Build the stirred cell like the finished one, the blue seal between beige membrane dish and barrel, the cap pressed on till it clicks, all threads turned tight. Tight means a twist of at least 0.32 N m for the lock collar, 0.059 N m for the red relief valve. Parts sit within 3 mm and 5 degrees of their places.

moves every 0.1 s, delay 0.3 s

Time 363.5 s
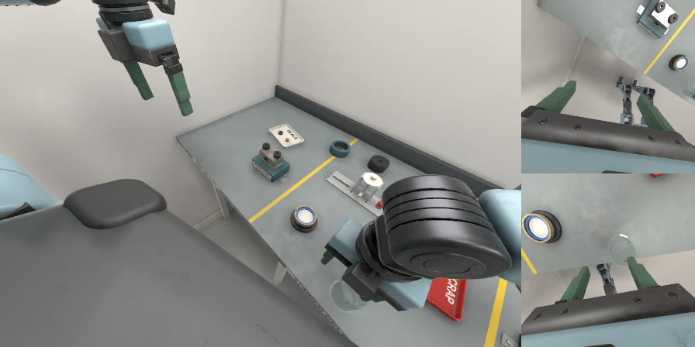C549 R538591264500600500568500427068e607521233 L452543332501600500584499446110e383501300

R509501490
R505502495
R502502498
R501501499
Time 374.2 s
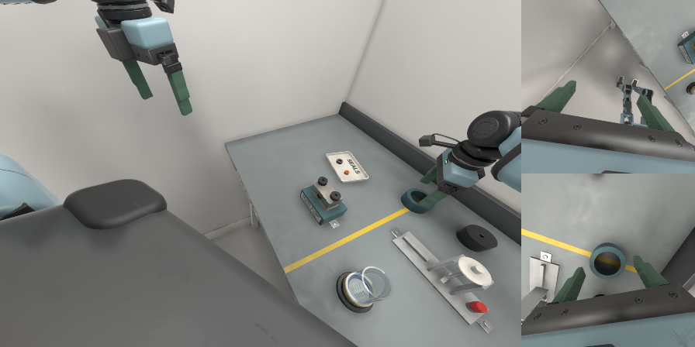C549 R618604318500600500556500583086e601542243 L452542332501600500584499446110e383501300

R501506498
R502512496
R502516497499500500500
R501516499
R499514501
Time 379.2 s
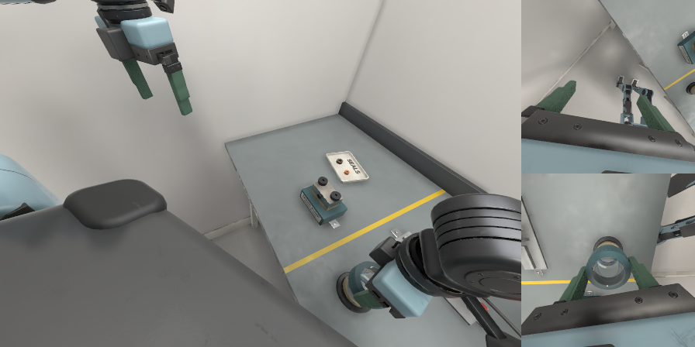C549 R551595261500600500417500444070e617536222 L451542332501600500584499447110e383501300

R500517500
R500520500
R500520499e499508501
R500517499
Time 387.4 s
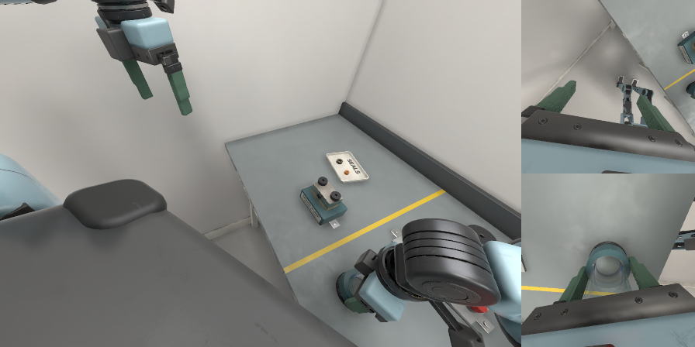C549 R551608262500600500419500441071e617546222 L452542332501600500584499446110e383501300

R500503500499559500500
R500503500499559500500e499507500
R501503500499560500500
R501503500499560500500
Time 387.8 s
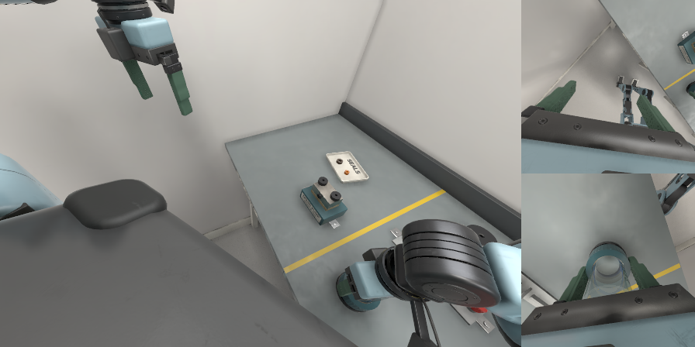C549 R551608262500600500402500518071e617548222 L452542332501600500584499447110e383501300

R501503499499560500500e500505499
R501503499499560499500
R501503499498560499500
R501503499498559500500
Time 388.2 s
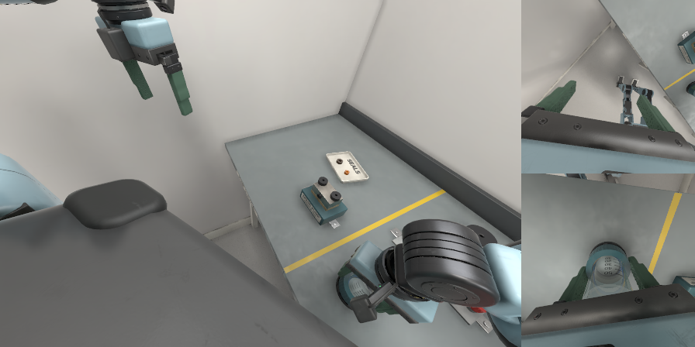C549 R551608262500600500452500588071e617550221 L452542332501600500584499446110e383501300

R501503499498559500500
R501503499498560500500
R500503499498560500500e499506500
R500503498498560500500
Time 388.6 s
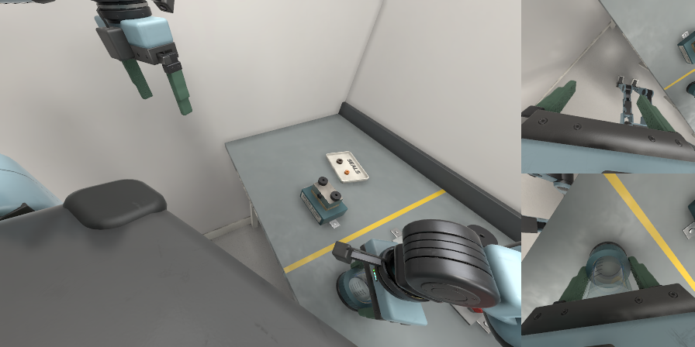C549 R551608262500600501538499592071e617553221 L451542332501600500584499446110e383501300

R500503498498560500500
R500503498499560501500
R500503499499560501500e500508497
R500503499499560501500
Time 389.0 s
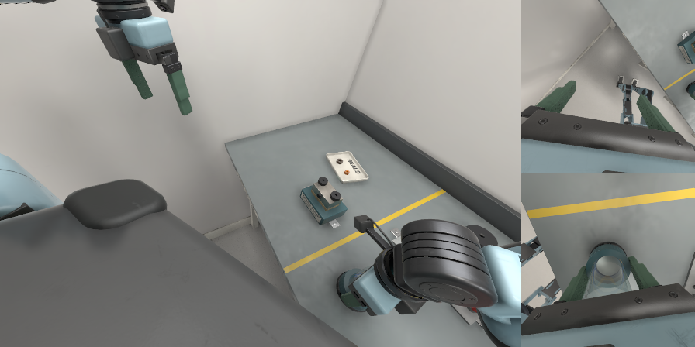C549 R551609262501600500596499528071e616556221 L452542332501600500584499447110e383501300

R500503499499559501500
R499503499500559501500
R499503499500560501500e499509497
R499503499500559501500
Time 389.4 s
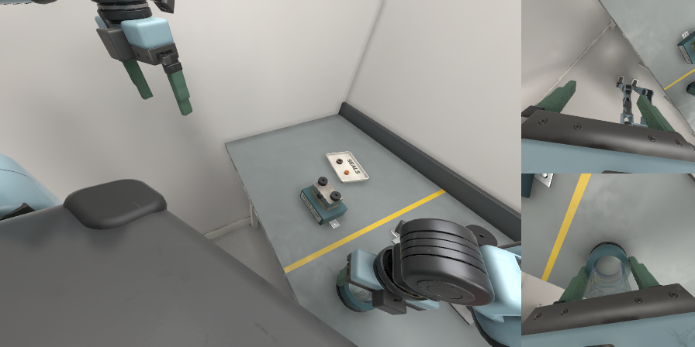C549 R551609262501600499582499443071e615560221 L452542332501600500584499446110e383501300

R500502500500554500500
R500502500500545500500
R500502500500527500500
R500502500500510500500
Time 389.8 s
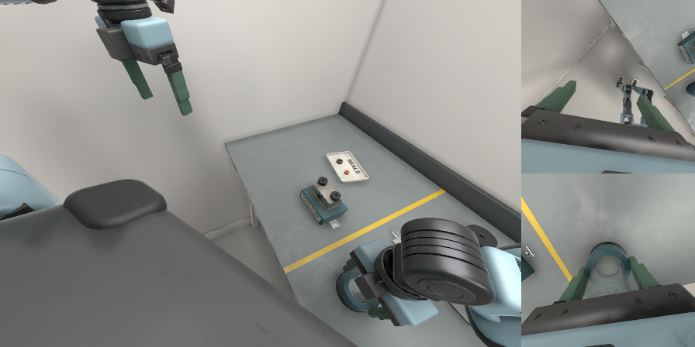C549 R551609261501600499510499401071e615563220 L451542332501600500584499446110e383501300

hold
hold
R500501500
R500500500500500500513
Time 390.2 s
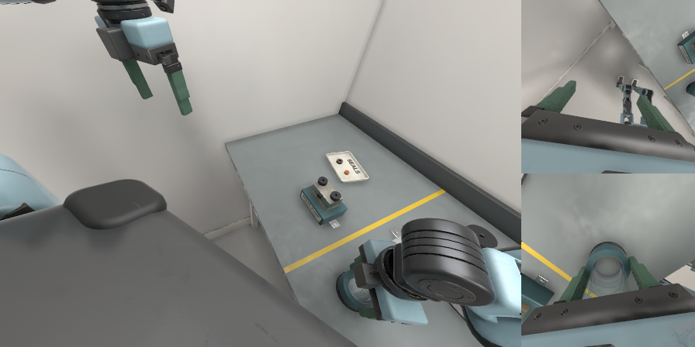C549 R551609261500600499486499401071e614565220 L451542332501600500584499447110e383501300

hold
hold
hold
R500499500500498500500
R500496500500486500500
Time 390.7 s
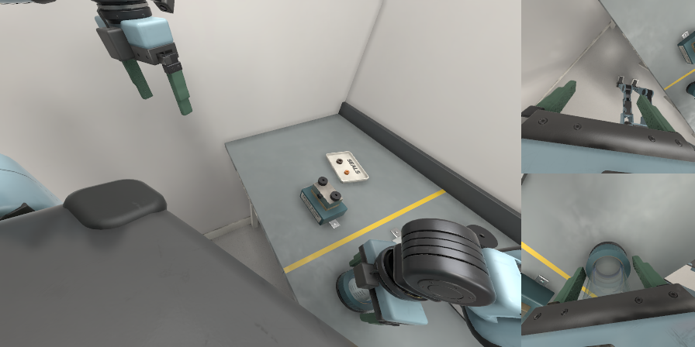C549 R551609261500600499486499401084e614565220 L451542332501600500584499446110e383501300

R500492500500471500500e503489502
R500490500500457500500e503486503
R500491500500446501500e503487502
R500495499500442501500e502491500
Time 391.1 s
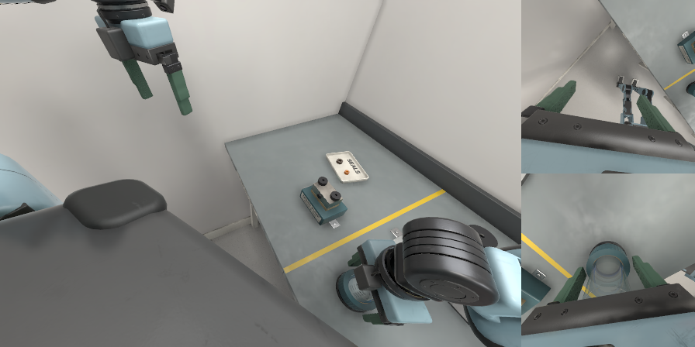C549 R551607261501600499508499400084e615563220 L451542332501600500584499447110e383501300

R501499500501442500473e501494500
R500500500501441500500
R500500500500441500500
R500500500500441500500e501492501
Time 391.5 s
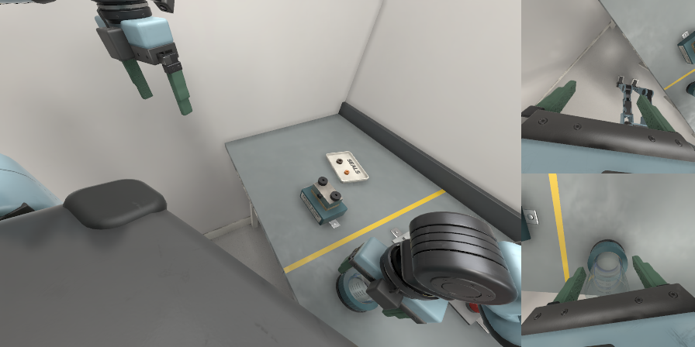C549 R551605261500600500580499440083e616558221 L452542332501600500584499446110e383501300

R500500500500441500500
R500500500500441501500
R500500500500441501500
R500500500500441500500e502491501
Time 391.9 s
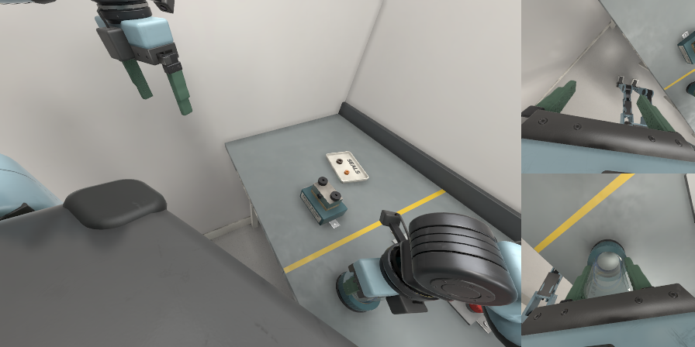C549 R551605261501600500597499525057e616556221 L452542332501600500584499447110e383501300

R500500500501441500500
R500500500501441500500
R500500499500443500500
R500500500500451500500
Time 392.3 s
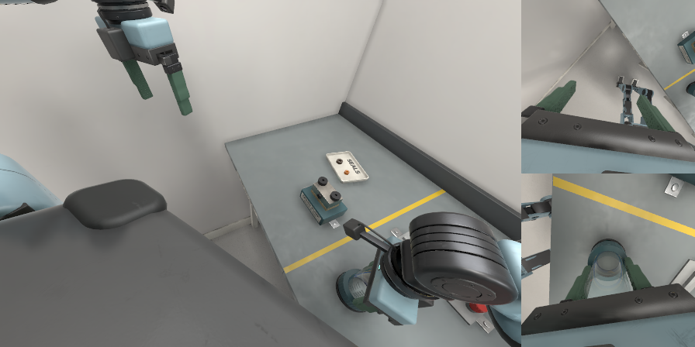C549 R551604261500600500541500591057e616553221 L451542332501600500584499447110e383501300

R500501501500463500500
R500504500500480500500
R500507500500496500500
R500508500500517500500e500503499
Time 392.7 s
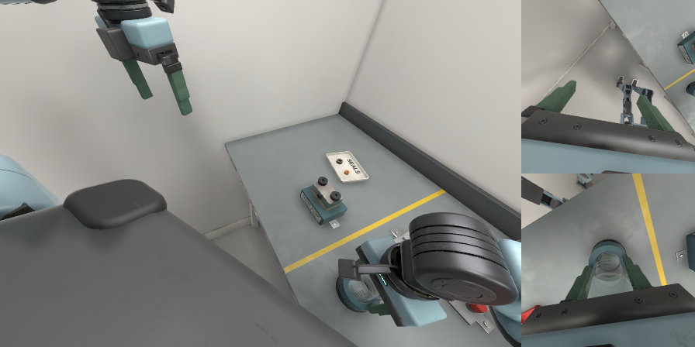C549 R551605261500600499470501595057e616552221 L451542332501600500584499447110e383501300

R500510500499537500500e500506499
R500513500499550500500e499511499
R500515500499557500500e499515498
R500516500499560500500e499516497
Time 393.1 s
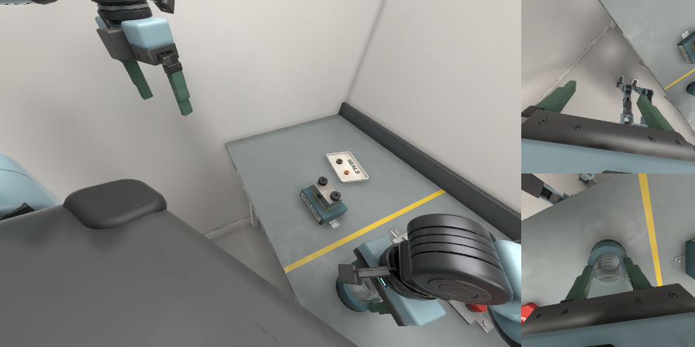C549 R551605262501600500491500600057e617552222 L452542332501600500584499446110e383501300

R500516500499560500500e499516497
R500516500499560500500
R501516500499560500500
R501516500499555501500
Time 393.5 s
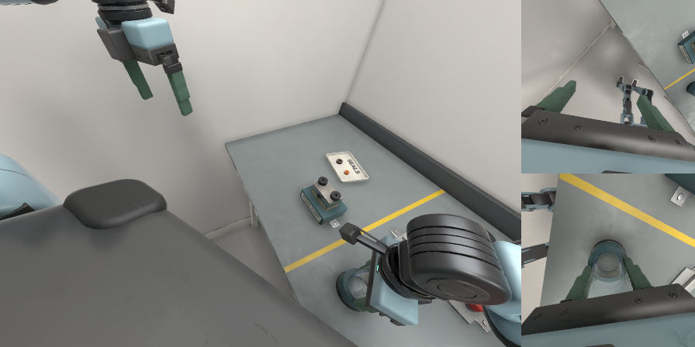C549 R551606262501600500569499572057e616555222 L452543332501600500584499446110e383502300

R501515500499548501500
R501515500499540500500
R501515500499534501500e498510497
R501515500499531501500e500509496
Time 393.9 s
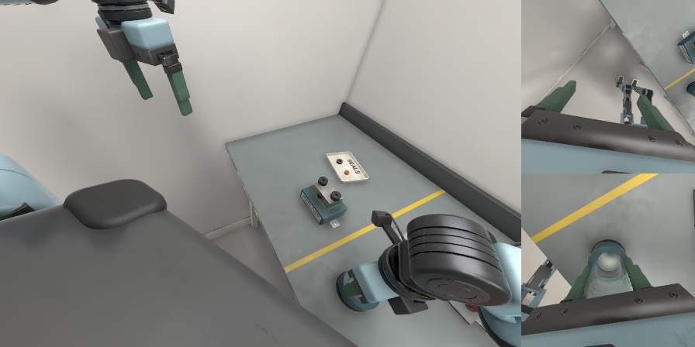C549 R551605262501600500600499501057e616559221 L452543332501600500584499446110e383502300

R501516500499531501500
R501516500499532501500
R501516499499532501500
R501516499499533501500
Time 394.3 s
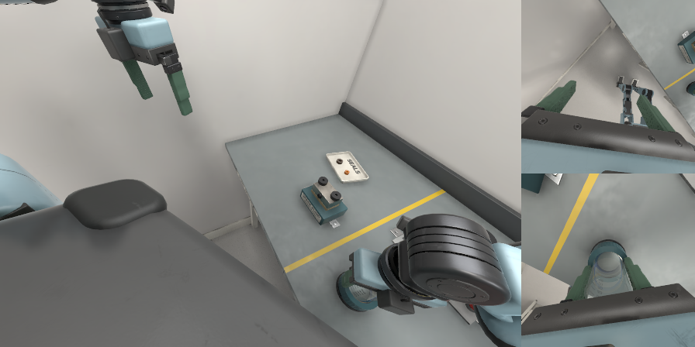C549 R551605262501600500590499457057e615561221 L452542332501600500584499446110e383501300

R500516498499533501500
R500516498499533501500
R500516498499531501500
R500516499499521501500
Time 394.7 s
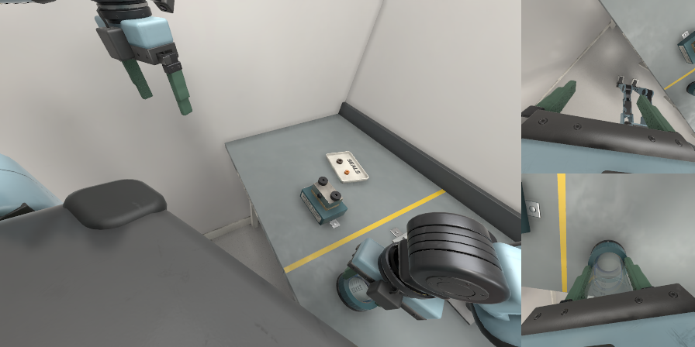C549 R551605262501600500564499423057e615563221 L452542332501600500584499446110e383501300

hold
hold
hold
R500511499500502500500
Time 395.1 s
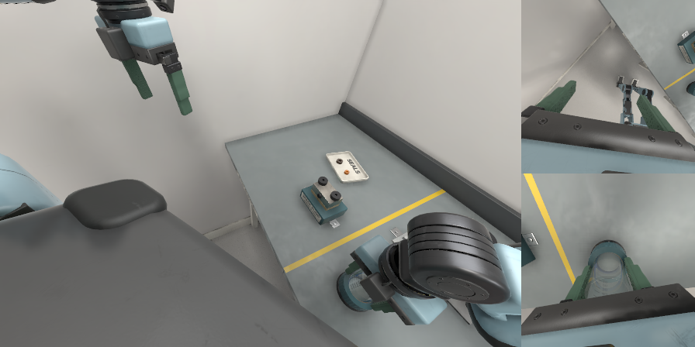C549 R551605262501600500542499409057e614564221 L452542332501600500584499446110e383501300

R500506499500500500512e501499499
R500503500e502494500
R500498500e502490501
R501492499e503485501
R501485499e503484502
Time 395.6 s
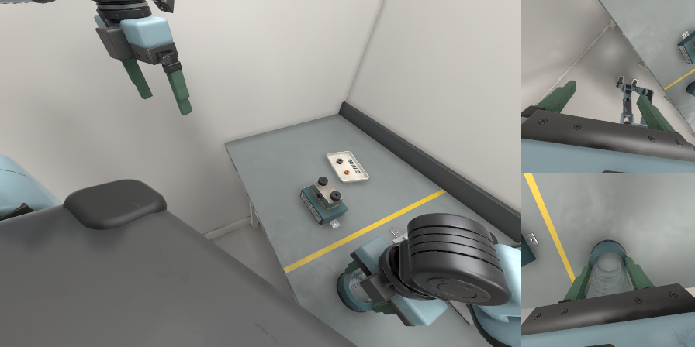C549 R551605262501600500543499410069e614563221 L451542332501600500584499447110e383501300

R500474500500500500500e503478504
R500465500e503466505
R501464500e502467504
R505469500500501500461e503477499
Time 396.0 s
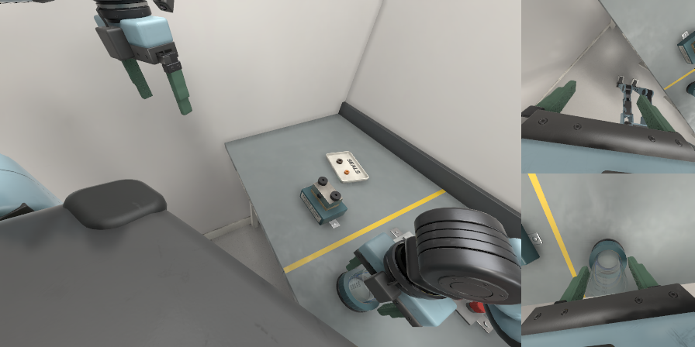C549 R551598262501600500542500409069e616555222 L451542332501600500584499447110e383501300

R517477502
R532484504500502500500
R544492506500503500500
R551498507500504500500
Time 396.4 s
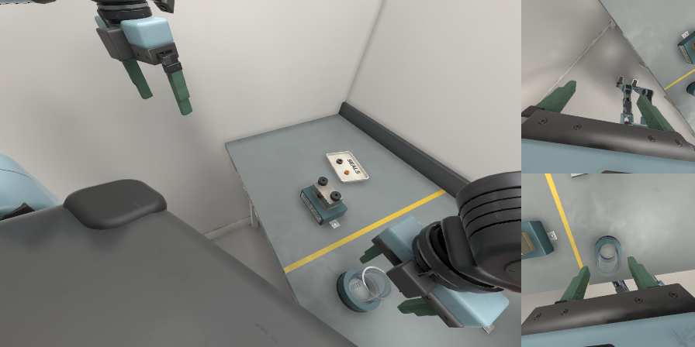C549 R555585262501600500542500409053e618544221 L451542332501600500584499446110e383501300

R555501507500504500500
R555502507500504500500
R554504507500503500500
R551505506500503500500
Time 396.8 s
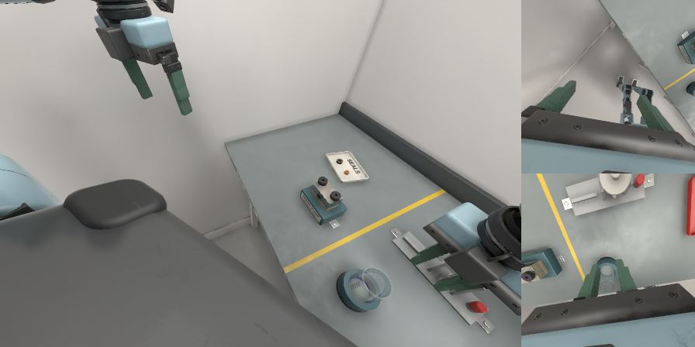C549 R576582264500600500537500407030e623544206 L451542332501600500584499447110e383501300

R543506505501503500500
R533508504e502499488
R520509503500501499500
R510508502500501499500
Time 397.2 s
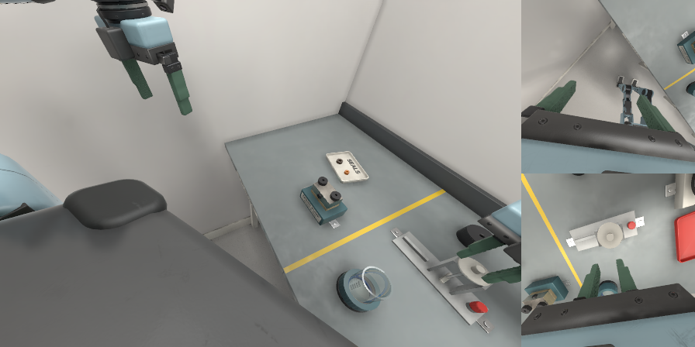C549 R598585266499600500532500405030e626545196 L451542332501600500584499447110e382501300

R503505501
R501502500
hold
hold
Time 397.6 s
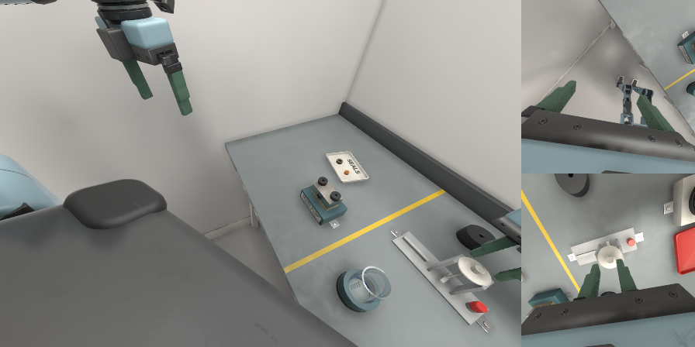C549 R604588267500600500531500405030e626546194 L452542332501600500584499446110e383501300

hold
R500503499
R500506497
R500510497
R500512499
R500511500
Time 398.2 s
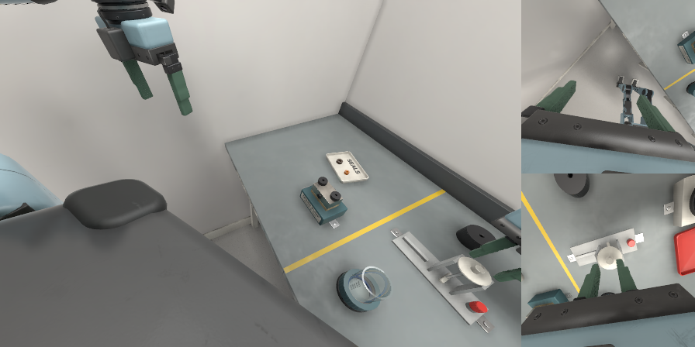C549 R604589267500600500531500405030e626546194 L452542332501600500584499446110e383501300

R500507500500500500479
R501503500
hold
R500501500
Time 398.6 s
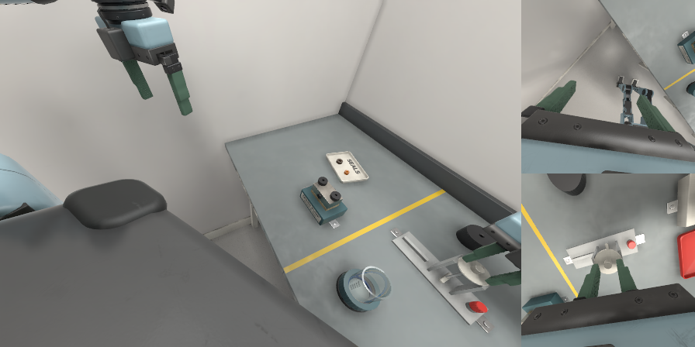C549 R604593266500600500531500405028e626548193 L452542332501600500584499446110e383501300

R500500500
R500494500500500500496
R500485500
R500472500
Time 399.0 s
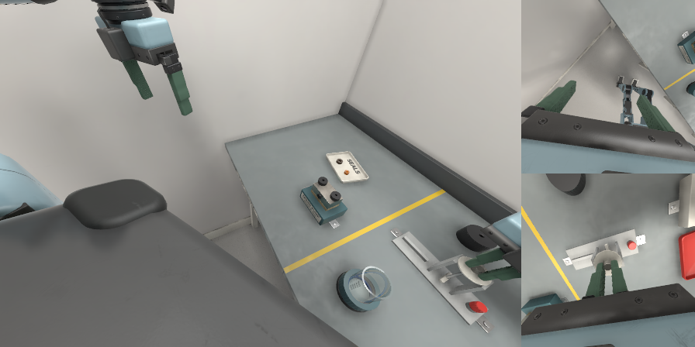C549 R604594266500600500531500405013e626548193 L452542332501600500584499447110e383501300

R500461500
R499458500
R497462500500499500500e499477506
R486470498499497500500e499474504
